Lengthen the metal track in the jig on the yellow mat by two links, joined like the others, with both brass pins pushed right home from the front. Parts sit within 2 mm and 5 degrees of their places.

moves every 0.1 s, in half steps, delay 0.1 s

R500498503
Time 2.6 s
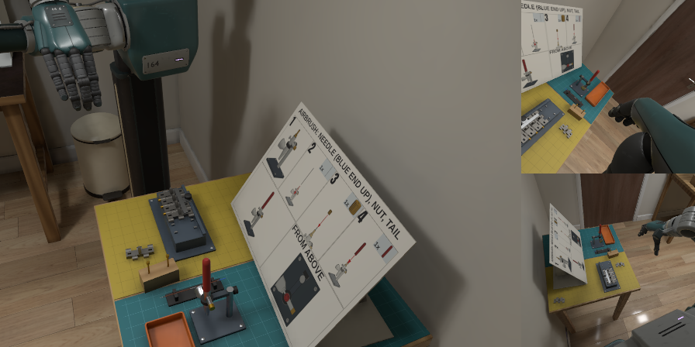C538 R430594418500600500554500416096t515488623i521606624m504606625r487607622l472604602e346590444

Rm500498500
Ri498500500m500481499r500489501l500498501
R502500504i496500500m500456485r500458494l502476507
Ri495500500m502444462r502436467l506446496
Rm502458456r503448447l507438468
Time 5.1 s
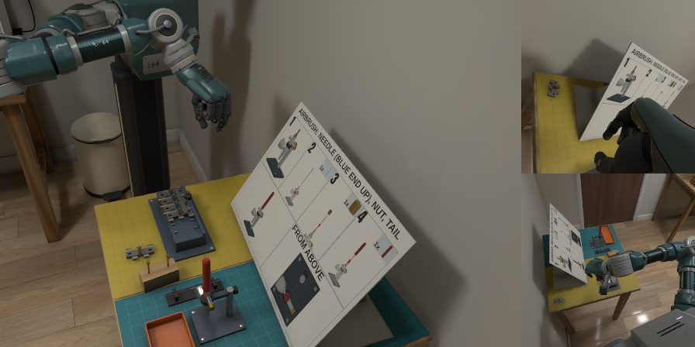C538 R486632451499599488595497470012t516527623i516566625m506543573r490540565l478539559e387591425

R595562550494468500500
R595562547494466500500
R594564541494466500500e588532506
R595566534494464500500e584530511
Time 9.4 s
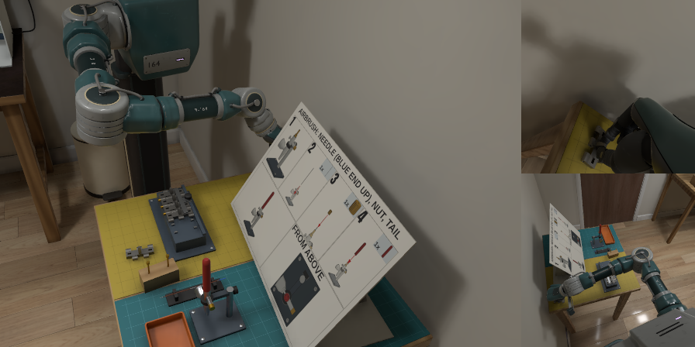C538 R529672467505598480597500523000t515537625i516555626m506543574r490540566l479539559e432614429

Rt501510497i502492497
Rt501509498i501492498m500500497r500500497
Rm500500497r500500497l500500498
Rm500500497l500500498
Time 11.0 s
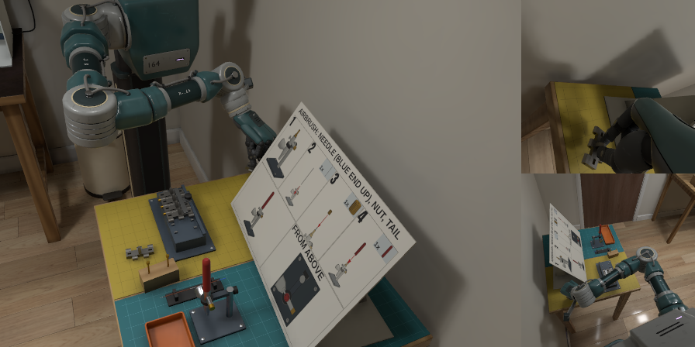C538 R509664462493598482589498454000t515538625i516554626m506544565r490541559l478541553e427614428

R443484473500574503500e510484501
R444484469499574501500e510454498
R448482465497572503500e507434495
R451482459497574503500e504426496
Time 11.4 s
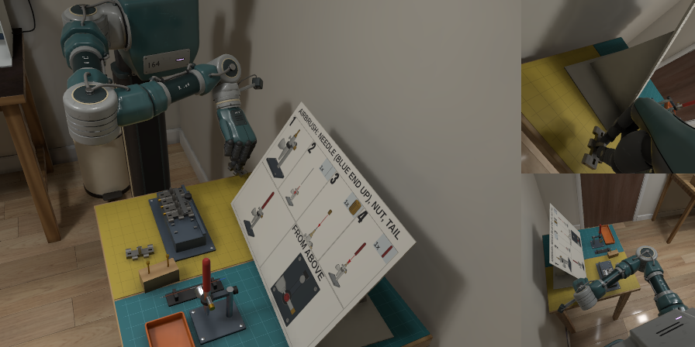C538 R497661456486598489554498416000t515538625i516554626m506544565r490541559l478541553e428611428

R452482455499574504500
R456482450499574504500
R459486444500574503500
R463484440499574501500e498382511
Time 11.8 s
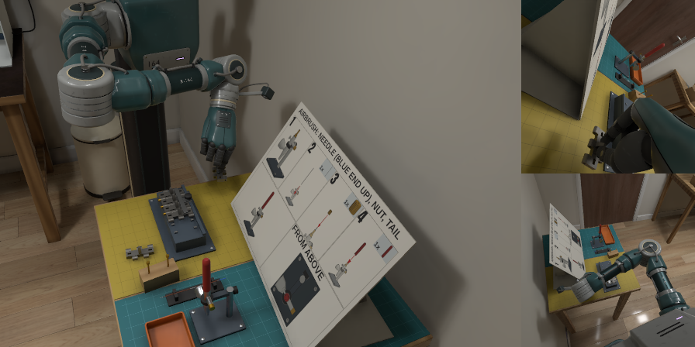C538 R487657447482598497505498400000t515538625i516554626m506544565r490541559l478541553e427602427

R465486437497572503500e498368517
R469486432497574503500e500404518
R471496431500574503500e501446514
R472500427497572503500e509454516
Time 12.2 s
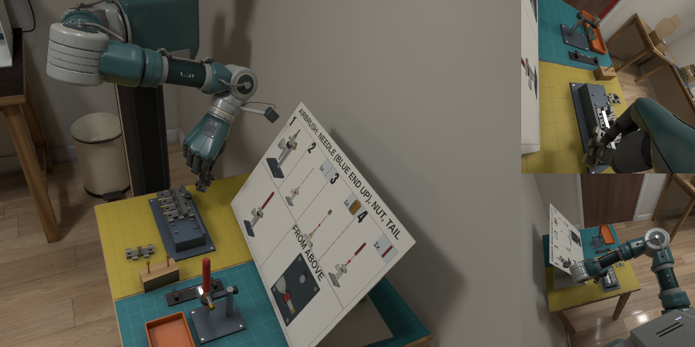C538 R479655434482598505454496411000t515538625i516554626m506544565r490541559l478541553e426582429

R473504425497570503500e508478509
R478506429497566503500e504510498
R479510436497558503500e501526493
R485510454497544503500
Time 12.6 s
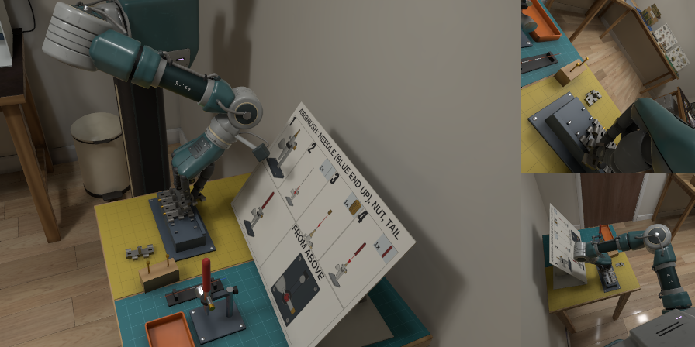C538 R473655418485598513417495445000t515538625i516554626m506544565r490541559l478541553e426577431

R490504472497528500500
R497500489
R499498499500504500500
hold
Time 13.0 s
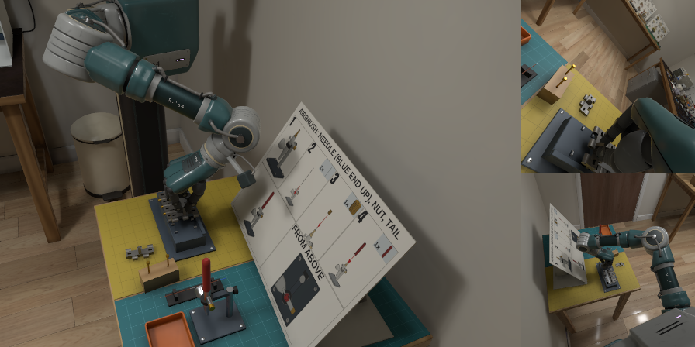C538 R471657411488598515406494465000t515538625i516554626m506544565r490541559l478541553e426580430

hold
R499504501497498500500
R497510503496498502500
R497514503496498502500
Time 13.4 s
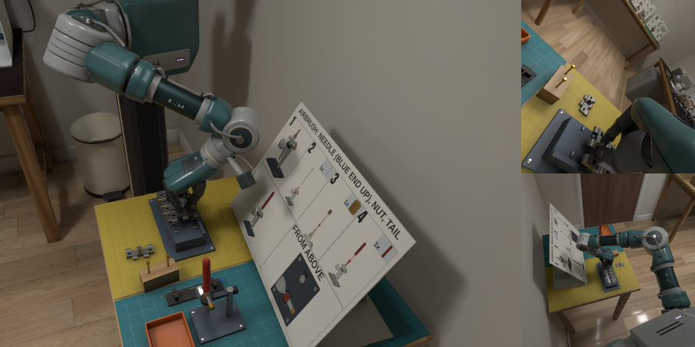C538 R471657411488598514406493465000t515538625i516554626m506544565r490541559l478541553e426581430

R497514503496498502500
R497510503
R500506503
R500502503
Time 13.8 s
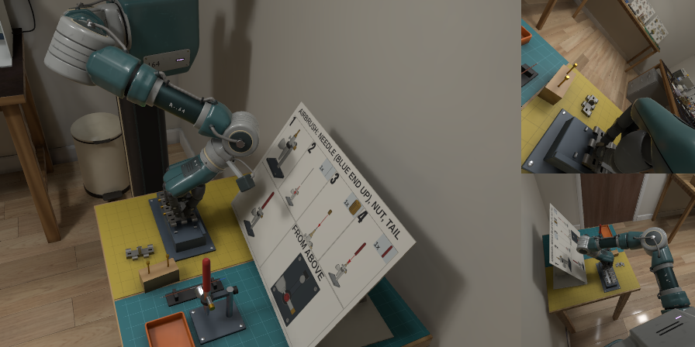C538 R470660411487598512407492464000t515538625i516554626m506544565r490541559l478541553e427582429

hold
hold
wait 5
R500498503499500499500t502507498r500501499
R500500503
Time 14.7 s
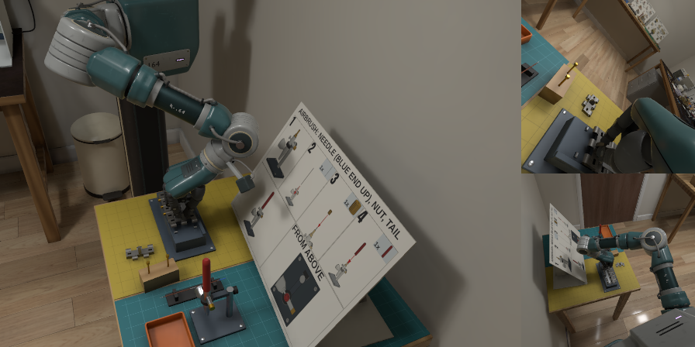C538 R470661411487598512407492464000t515538625i516554626m506544565r490541559l478541553e427582429

R500504503
R502508504
R502508504
R500504503
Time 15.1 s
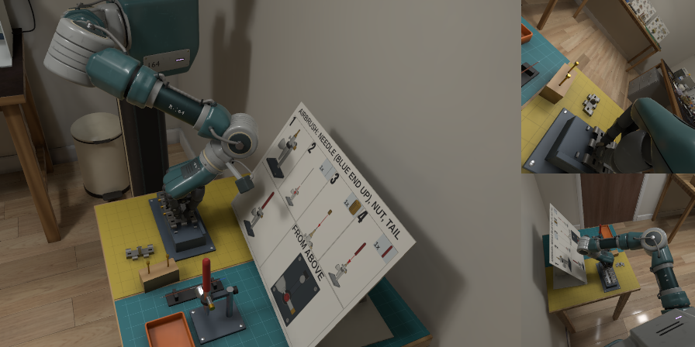C538 R470662411487599511407492465000t515538625i516554626m506544565r490542558l478541553e427582429

hold
hold
Rt501506499i501494498
Rt500502499i500498499
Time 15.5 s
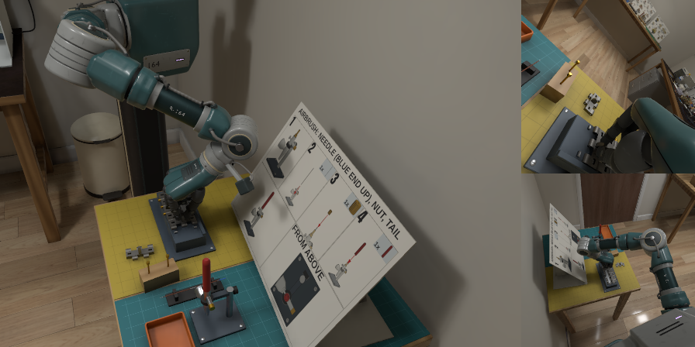C538 R470662411487599511407492464000t515538625i516554626m506544565r490542558l478541553e427583429

Rt500499500i500501500
Rt500499500i500501500
Rt500498500i500502500
Rt501497500i500502500
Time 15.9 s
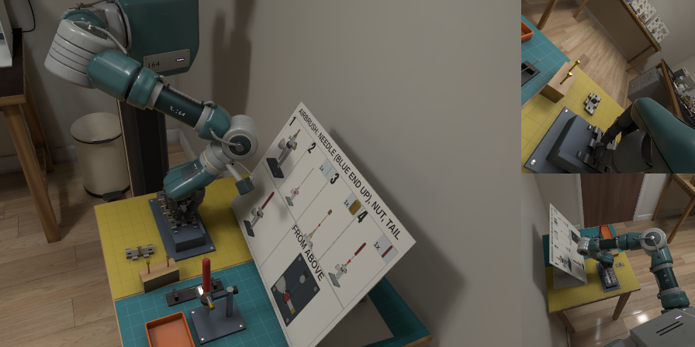C538 R470662411487599511407492464000t515536625i516555626m506544565r490542558l478541553e427583429

Rt500495500i499507500m500500501r500499501l500500501
Rt500494500i499508500m500499505r500500502
Rt500496499i499506499r500500502l501497503
R500500503m500501504r500497504l501498504
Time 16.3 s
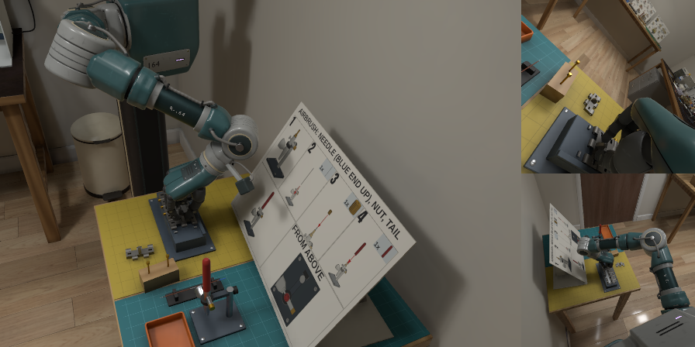C538 R470662411487599511407492464005t515532625i516561626m506544567r490542559l478541553e427583429

Rm500500502r500497504
Rm500500502
Rm500500502r500500502l500500502
Rm500500502r500500502
